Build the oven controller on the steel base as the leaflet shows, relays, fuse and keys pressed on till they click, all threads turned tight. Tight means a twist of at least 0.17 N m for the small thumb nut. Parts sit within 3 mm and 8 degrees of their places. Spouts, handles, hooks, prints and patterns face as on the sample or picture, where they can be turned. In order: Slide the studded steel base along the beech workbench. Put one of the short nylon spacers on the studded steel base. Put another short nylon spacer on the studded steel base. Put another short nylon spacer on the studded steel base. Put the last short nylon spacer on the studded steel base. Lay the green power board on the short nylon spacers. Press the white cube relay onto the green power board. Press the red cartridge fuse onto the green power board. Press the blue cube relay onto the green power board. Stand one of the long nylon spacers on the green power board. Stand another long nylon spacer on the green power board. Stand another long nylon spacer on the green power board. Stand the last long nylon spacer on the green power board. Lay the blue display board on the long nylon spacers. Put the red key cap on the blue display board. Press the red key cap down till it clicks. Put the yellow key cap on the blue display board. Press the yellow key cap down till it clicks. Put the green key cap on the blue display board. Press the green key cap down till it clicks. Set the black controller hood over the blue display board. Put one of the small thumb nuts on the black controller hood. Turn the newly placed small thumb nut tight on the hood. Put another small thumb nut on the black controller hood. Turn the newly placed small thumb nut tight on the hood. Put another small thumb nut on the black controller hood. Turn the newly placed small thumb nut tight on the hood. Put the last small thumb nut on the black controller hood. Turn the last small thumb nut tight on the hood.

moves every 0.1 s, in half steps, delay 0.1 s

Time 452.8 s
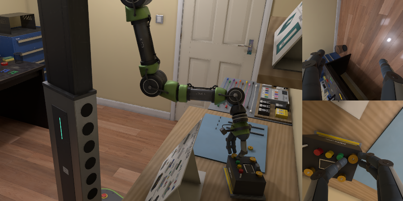C524 R594664492499600501453499588026t500478645i512522647m488521647e503605533 L345674707504574567489567427126t500575645i512426647m488426647e399606617

R499502498499400498500t500504500i500495500m500495500
R501508497499442498500t500505500
R499510498t500505500i500495500m500495500
R499508498t500501500i500499500m500499500
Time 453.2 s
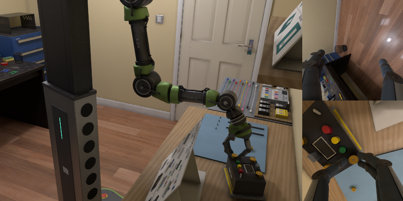C524 R594665492499600500414500552020t500481646i512518647m488518647e499605534 L345674707504574567489567427126t500575645i512426647m488426647e399606617

R499504498500526500500t500503498i500497498m500497498
R499502498500566500500t500506497i500494498m500495498
R499500498500602500500t500507497i500494498m500494498
R499498498499620498500t500505498i500496499m500496499
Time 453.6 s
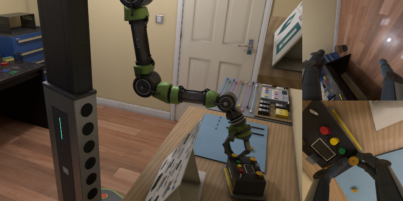C524 R594666492499600500427499568016t500483644i512516646m488516646e501605534 L345674707504574567489567427126t500575645i512426647m488426647e399606617

R497498499497628499500t500506498i500496499m500495499
R497498499498632501500t500507497i500495498m500495498
R497498499498634501500i500494498
R497498499498634501500t500508497i500493498m500493498
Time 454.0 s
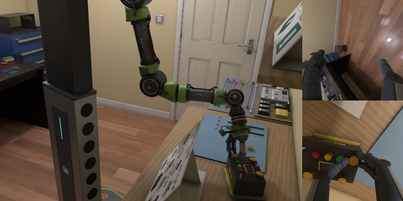C524 R593666492500600501494499600015t500483644i512516646m488515646e511603532 L345674707504574567489567427126t500575645i512426647m488426647e399606617

R497498499498634501500m500494498
R497498499501634502500
R497494499501614502500t500505499i500497499m500497499
R500488500501570502500t500501500i500499500m500499500
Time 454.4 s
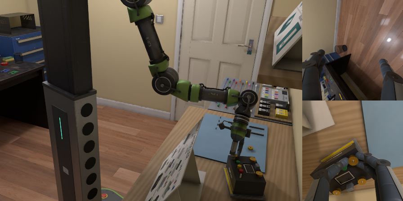C524 R593666492501600500567499575015t500483644i512516646m488515646e523598528 L345674707504574567489567427126t500575645i512426647m488426647e399606617

R500486500501510502500t500499500i500501500m500501500
R502488499501446502500t500498500i500503500m500503500
R499492498501400502500t500498500
R497496499500376500500t500499499m500503500
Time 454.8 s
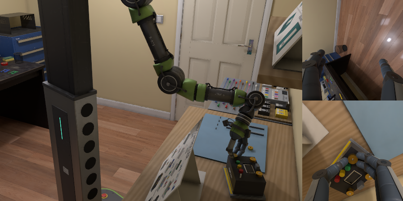C524 R594664492500600500568500574020t500481645i512518646m488517646e522599529 L346674707504574567489567427126t500575645i512426647m488426647e399606617

R497498499500370500500t500499499
R497500499500368500500i500501500m500502500
R498500501500368500500t500499501i500502500m500503500
R497500499500368500500t500498501i500502500
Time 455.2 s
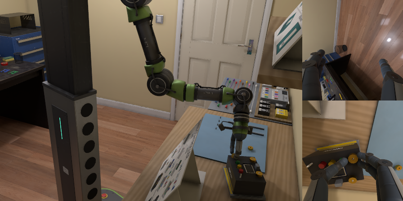C524 R594664492499600501496499600023t500479644i512519646m488519646e509603532 L345674707504574567489567427126t500575645i512426647m488426647e399606617

R499500498499368498500i500502500
R499500498499370498500m500501501
R499500498499390496500t500504501i500496501m500496501
R501504497499430496500
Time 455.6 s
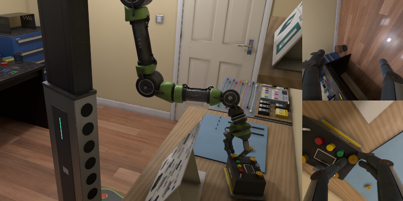C524 R594664492499600500427499568026t500478645i512521646m488522646e500605534 L345674707504574567489567427126t500575645i512426647m488426647e399606617

R501510497t500504500m500495500
R499508498500492500500i500498499m500498499
R499506498500514500500t500504498i500496498m500496498
R497502499501552502500t500508497i500493498m500493498
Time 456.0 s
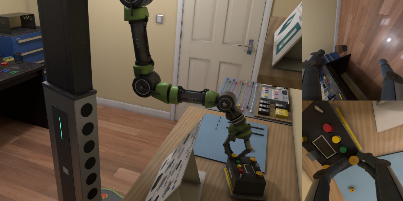C524 R594665492500600499414500551019t500482645i512518647m488518647e499605534 L345674707504574567489567427126t500575645i512426647m488426647e399606617

R497502499500590500500t500510496i500492497m500491497
R497500497500618500500t500507497i500494498m500494498
R497500497499628498500t500506498i500496499m500496499
R497498497498632501500t500507498i500496499m500495499
